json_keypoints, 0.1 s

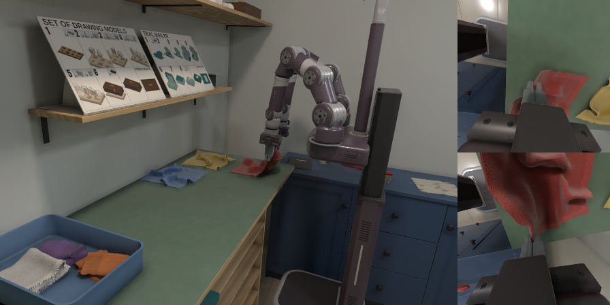R 351 -181 975, 6 0 -100, 100 2 6, 5. L 340 26 974, 5 -3 -100, 100 2 5, 5. Base. Camera -75 1515 1463, 37 -88 -29, -91 -40 5
{"right": {"points": [343.4, -181.1, 1094.8, 338.8, -180.9, 974.3, 363.5, -180.4, 975.9]}, "left": {"points": [333.8, 29.8, 1094.1, 351.9, 26.7, 974.9, 327.3, 26.3, 973.7]}, "base": [0.0, 0.0, 0.000]}

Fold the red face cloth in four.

{"right": {"points": [353.0, -178.4, 1119.1, 350.0, -178.3, 998.6, 373.8, -177.8, 1000.3]}, "left": {"points": [344.0, 34.7, 1117.5, 361.6, 31.9, 998.3, 339.1, 31.5, 997.1]}, "base": [0.0, 0.1, 0.000]}
